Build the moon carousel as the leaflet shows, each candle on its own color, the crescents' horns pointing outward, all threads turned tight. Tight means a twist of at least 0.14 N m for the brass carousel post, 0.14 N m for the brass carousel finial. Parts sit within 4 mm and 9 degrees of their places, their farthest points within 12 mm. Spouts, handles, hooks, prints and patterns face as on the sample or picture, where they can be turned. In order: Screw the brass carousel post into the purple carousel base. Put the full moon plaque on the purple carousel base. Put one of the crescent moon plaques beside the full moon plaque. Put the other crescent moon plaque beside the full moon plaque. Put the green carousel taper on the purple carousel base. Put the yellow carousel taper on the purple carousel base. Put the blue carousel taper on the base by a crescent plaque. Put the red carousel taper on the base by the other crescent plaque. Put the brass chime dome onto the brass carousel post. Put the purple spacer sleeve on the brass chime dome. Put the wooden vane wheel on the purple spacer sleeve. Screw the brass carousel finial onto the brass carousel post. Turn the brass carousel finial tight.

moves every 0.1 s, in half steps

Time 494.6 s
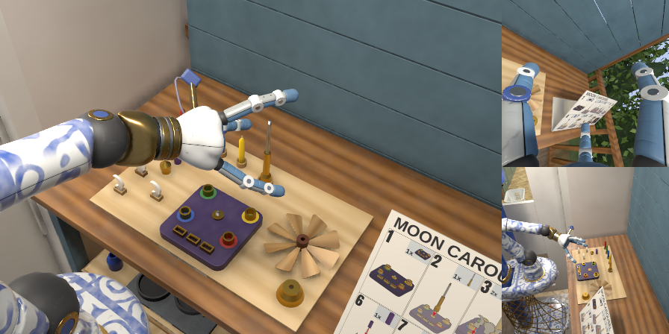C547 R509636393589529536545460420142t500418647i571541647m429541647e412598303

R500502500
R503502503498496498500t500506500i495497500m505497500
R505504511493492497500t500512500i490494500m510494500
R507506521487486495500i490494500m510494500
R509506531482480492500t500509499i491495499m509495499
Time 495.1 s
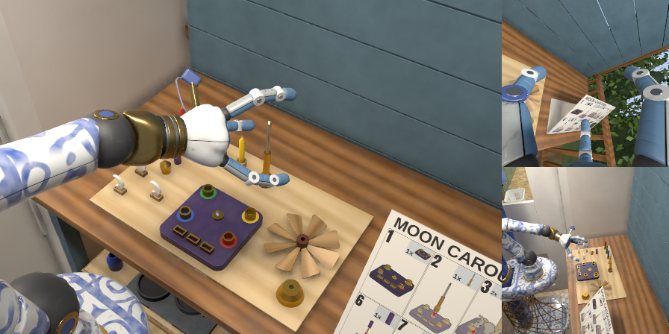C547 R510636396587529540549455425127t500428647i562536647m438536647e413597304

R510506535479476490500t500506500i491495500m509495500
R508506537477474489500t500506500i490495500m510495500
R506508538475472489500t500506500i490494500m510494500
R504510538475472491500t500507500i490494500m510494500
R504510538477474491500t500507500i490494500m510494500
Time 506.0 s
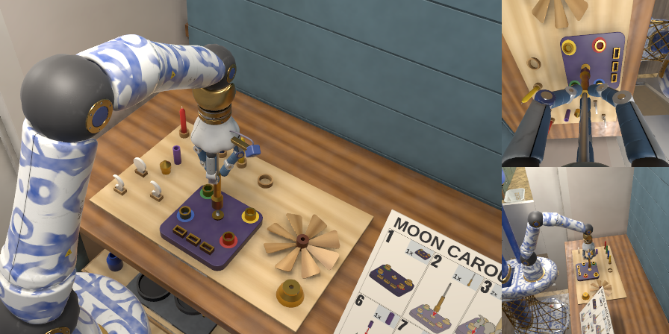C547 R487691426501600500407501464011t500486647i511506647m489506646e451595362

R500528500500500498500
R498524498500500498500
R498520498
R500518500500504500500
R500510500500524500500
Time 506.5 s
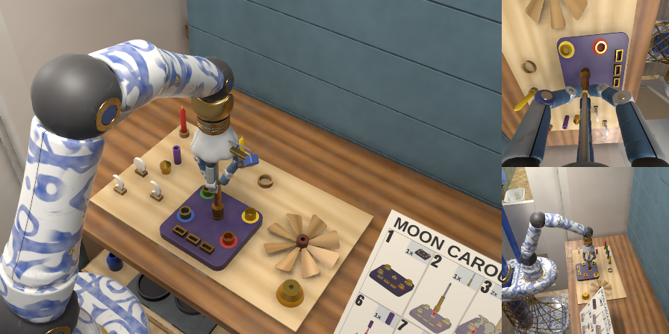C547 R487697426502600499406501465011t500486647i511506647m489506646e453596364

R500506500500548500500
R500506502500576500500
R500506500500598500500
R500506500500610500500
R500506500500612500500
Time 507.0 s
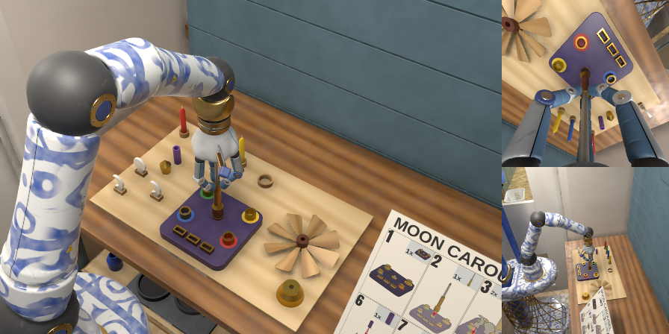C547 R487697426501600499408501538011t500486647i512506647m489507646e451596365

R502506500500612500500
R502506500500612500500
R500506500500612500500
R500506500500612500500m511491493
R500506498500612500500
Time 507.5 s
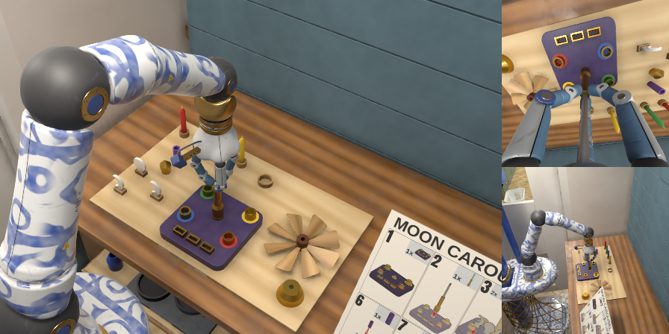C547 R487697427500600499487501599011t500486647i512506647m489507646e448596367

R500506498500612500500
R500506500500612498500
R500506500500612498500
R500506500500612498500
R500504500500612498500
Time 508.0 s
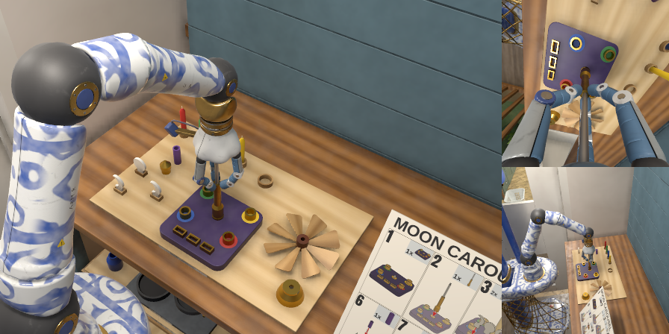C547 R487697426499600500579500561011t500486647i512506647m489507646e446596369

R500504500500610498500
R500506500500610498500m510490493
R500504500500612498500
R498504500500612498500
R498504500500612500500
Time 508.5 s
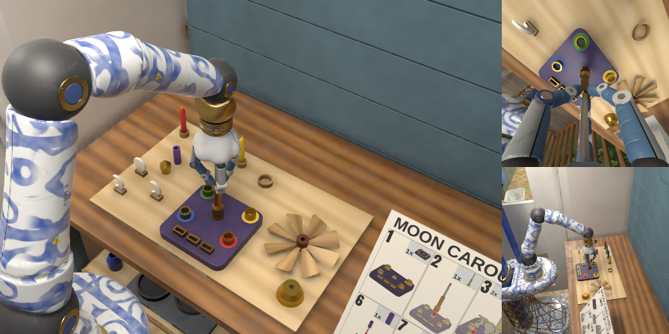C547 R487698426500600501592500462011t500486647i511506647m489506646e442596371

R500504502498612500500
R500504502498610498500
R500504502500610498500
R500504502500610500500
R500504502498602500500
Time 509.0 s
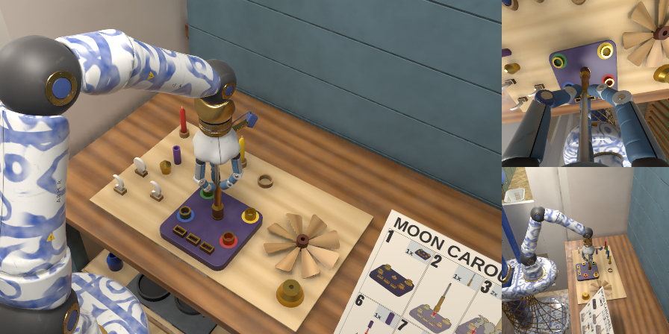C547 R487698426500600501513501401011t500486647i511506647m489506646e439596373

R500504502498564500500
R500504502498524500500
hold
hold
hold
R502506502500496500500t500506497i493496496m505495497
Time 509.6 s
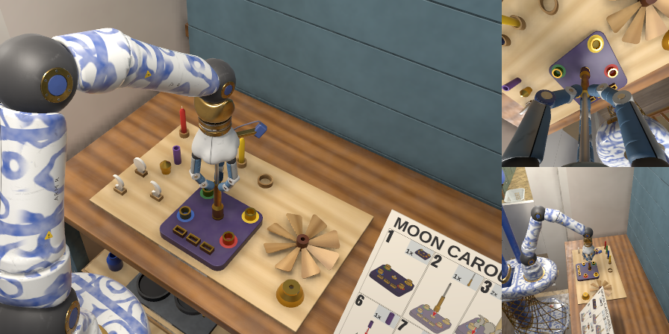C547 R487698426500600500484500401011t500486647i511506647m489506646e438597374

R502506502500490500500t500501500i499500500m501500500
R500506502498474502500t500499500i501500500m499500500
R500506502498454502500t500498500i502500500m499501500
R500506502498426500500t500497499i502500499m498501499
R502506500498402500500t500497500i502500500m498501500
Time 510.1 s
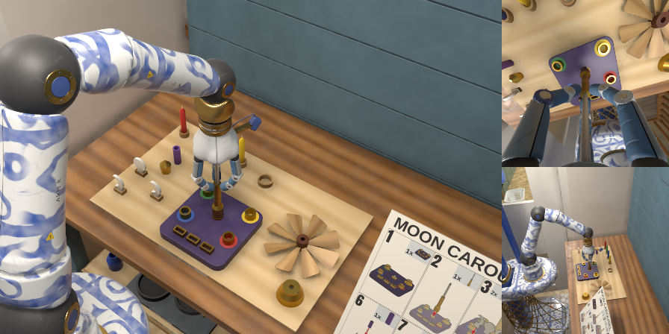C547 R487698426500600500518500402015t500484647i513508647m487508647e439596373

R500506502498390502500t500496500i505502500m496503500
R500506502498388502500
R500506500500388500500i503502500m497502500
R500506500500388500500
R500506500498388500500
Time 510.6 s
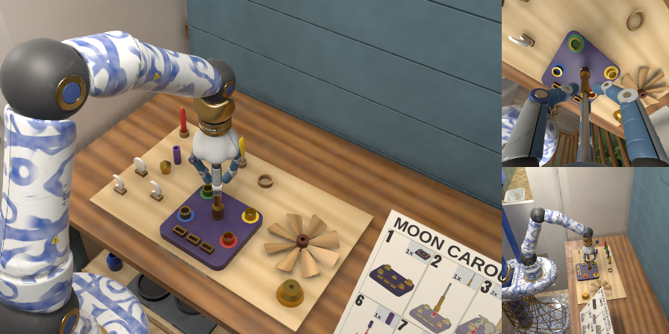C547 R487698426500600501594500465024t500480647i518510647m483510647e443596371

R500506500498388500500
R500506500498388502500
R500506500498388502500
R500506500500388500500
R500506500500386500500
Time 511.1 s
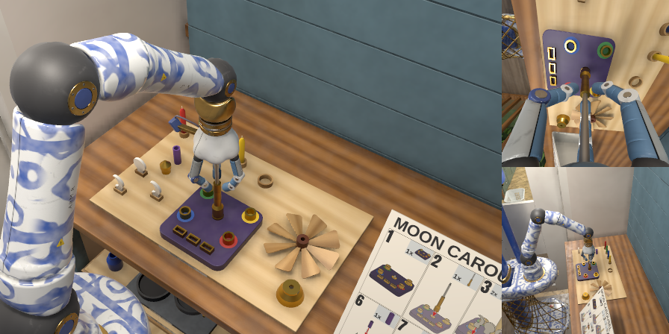C547 R487698426500600500578500563024t500480647i518510647m482510647e446596369

R500506500498386500500
R500506500498388500500
R500506500500388502500
R500506500500388502500
R502506500500388500500
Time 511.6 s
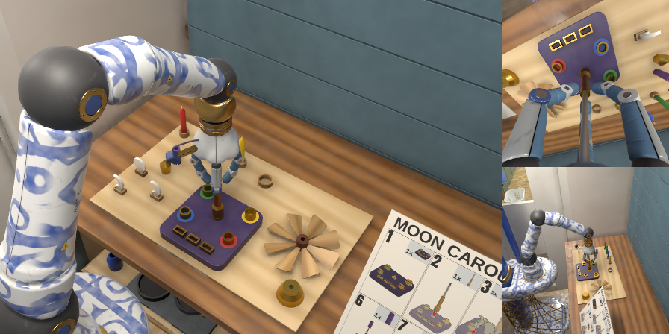C547 R487698426500600500485500599024t500480647i518510647m482510647e449596367

R500506500500388500500
R500506500500388500500
R500506500498388500500
R500506498498388500500
R502506500500388502500
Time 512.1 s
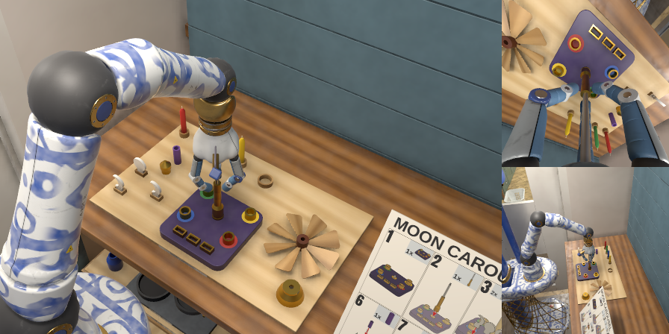C547 R487698426500600500407500537024t500480647i518510647m482510647e452596365

R502506500500388502500
R500506500500396500500
R500506500500434500500
hold
R500506500500494500500
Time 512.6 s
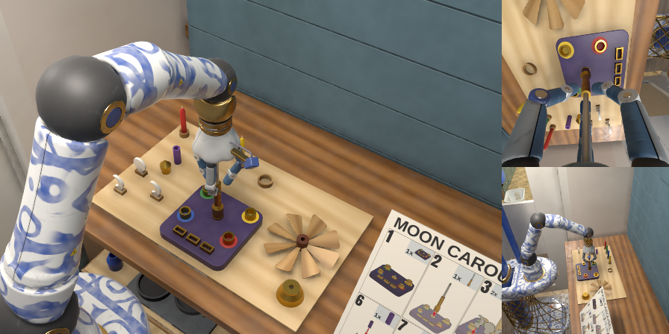C547 R487698427500600500405500469024t500480647i518510647m482510647e454596363

hold
Rt500503500i497498500m503498500
R500506500500502500500t500505500i495497500m504497500
R500506500500504500500t500505500i495497500m505497500
R500506498500504500500t500505500i494497500m505497500
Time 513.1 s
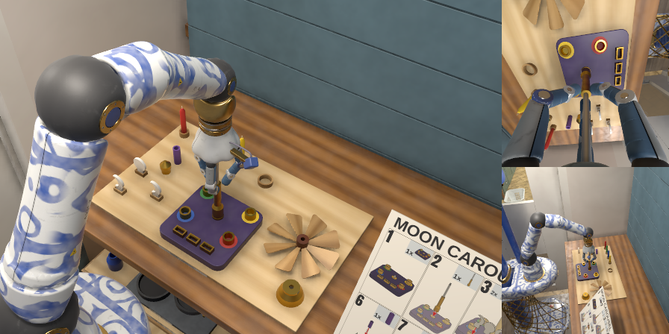C547 R487698427500600500405501470017t500484647i514508647m486508647e454596363

R500506498500506500500t500505500i498500500m505497500
R500506500500520500500t500505500i499500499m505497500
R500506500500540500500t500505497i491495495m507496496
R500506500500570500500t500510494i483491491m513492491
R500506498498594500500t500515491i477488486m518488486
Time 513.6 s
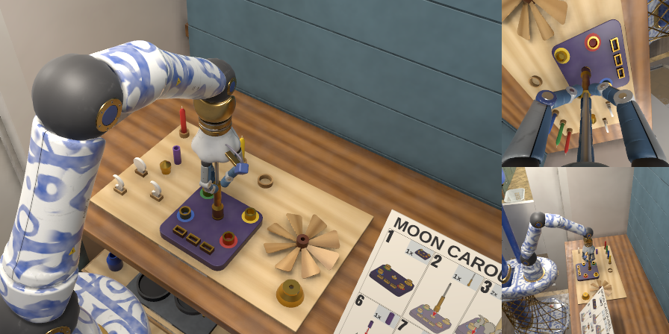C547 R487698427501600500400501503011t500487647i513506647m489507647e453596364

R500506500500606500500i478490487
R500506500500610500500t500514492m517488488
R500506500500610500500
R500506500500610500500
R500506500500610500500
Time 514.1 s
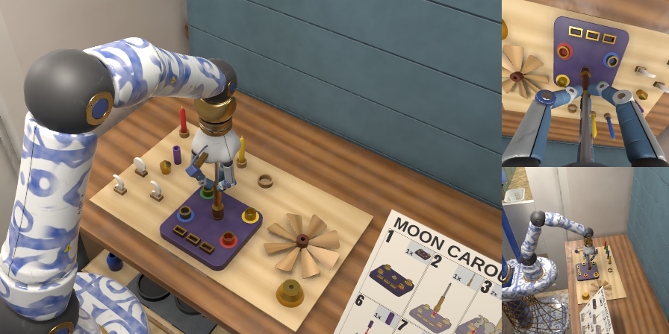C547 R487698426500600500450500587010t500487646i512506647m489507646e450596366

R500506500500610500500
R500506500500610500500
R500506500498610500500
R500506500498610500500
R500506500500608498500
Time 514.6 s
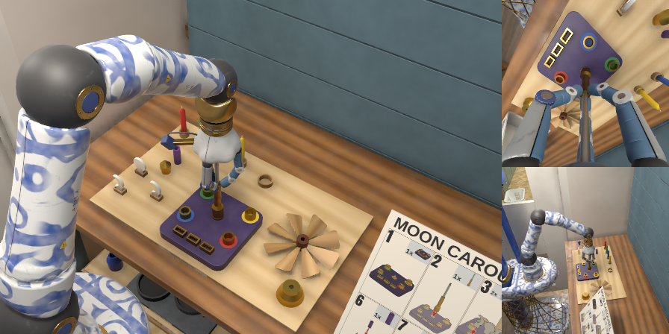C547 R487698426500600500550500587010t500487646i512505647m489507646e447596368

R500506500500608498500
R500506500500610500500i479492487m516488488
R500506500500610500500
R500506502498610500500
R500506502498610500500
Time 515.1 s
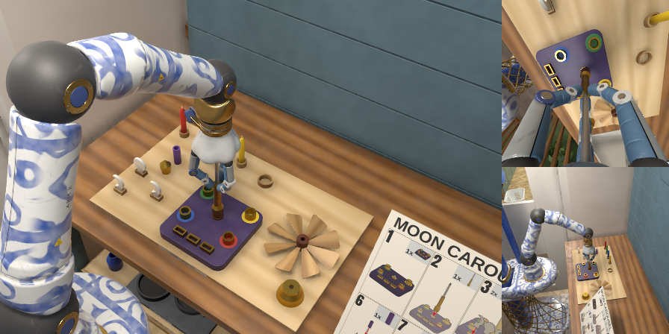C547 R487698426500600500600500501010t500487646i512506647m489506646e444596370

R500506500500610500500
R500506500500610500500
R500504500498610500500
R500504502498610500500
R500504502500610500500
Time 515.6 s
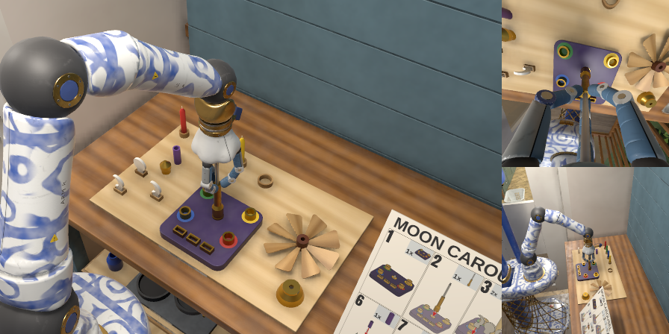C547 R487698426500600500551500414010t500487646i512506647m489506646e441596372

R502504500500608500500
R502504500498602500500
R500504500498564500500
R500504500500522500500
hold
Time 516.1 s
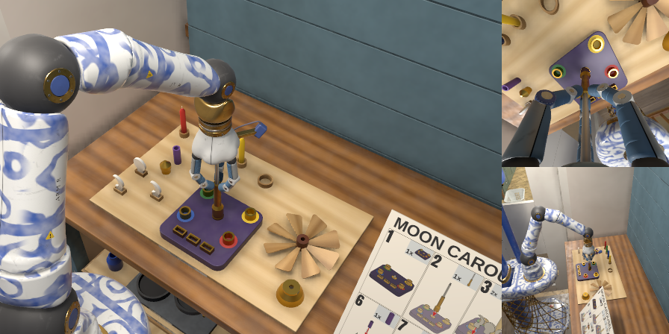C547 R487698426500600500484500401010t500487646i511506647m489506646e438597374

hold
R502504500500496500500t500511495i485493492m514491492
R502504500500490500500t500504499i495498498m505497498
R502504500500474502500t500499500i501500500m499500500
R500504500498454502500t500499500i501501500m499501500
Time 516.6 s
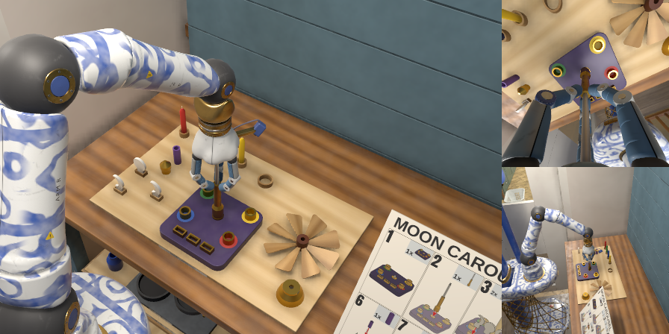C547 R487698426500600500493500400012t500486647i512507647m487507647e439597374

R500506500498426500500t500498499i502501499m499501499
R500506500500402500500t500498499i502501499m499502499
R502506500500390502500t500495499i505502499m496503499
R502506500500388502500t500496500i504502500m496503500
R500506500500388500500
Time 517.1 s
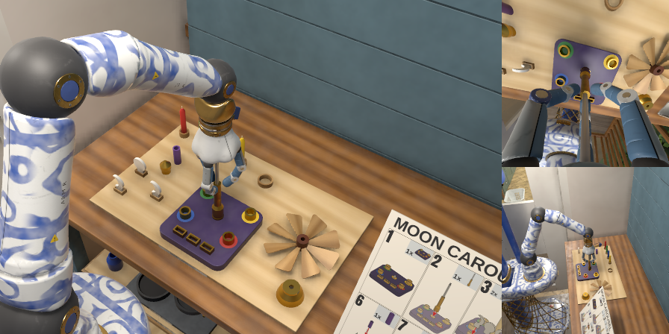C547 R487698426500600500571500430022t500481646i516509646m484509646e442596371

R500506500498388500500t500499501
R500506500498388502500
R500506500498388502500
R502506500500388500500
R502506500500388500500
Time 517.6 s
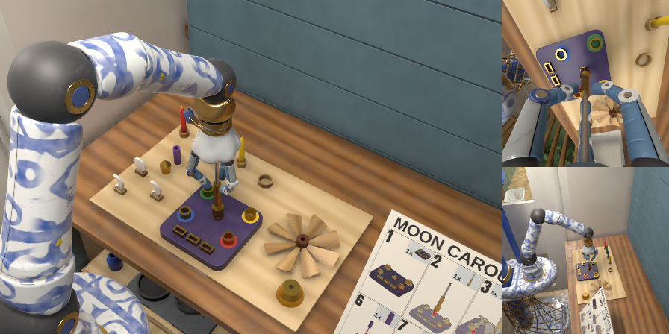C547 R487698426500600500599500516024t500480647i517510646m482510646e445596369

R500506500498388502500
R500506500498388502500
R500506500500388502500
R500506500500386500500
R500506500500386500500
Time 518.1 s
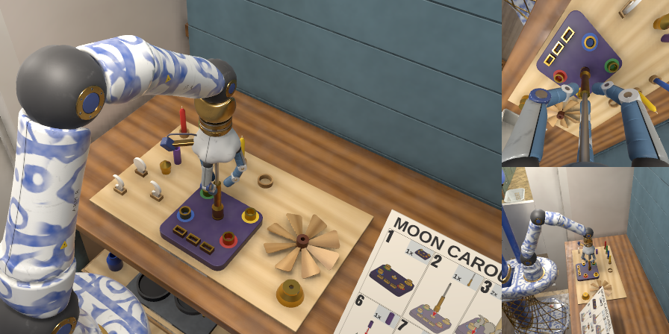C547 R487698427500600500526500596024t500480647i517510646m482510646e448596367

R500506498500388500500
R502506498498388500500
R502506500498388500500
R500506500500388502500
R500506500500388502500
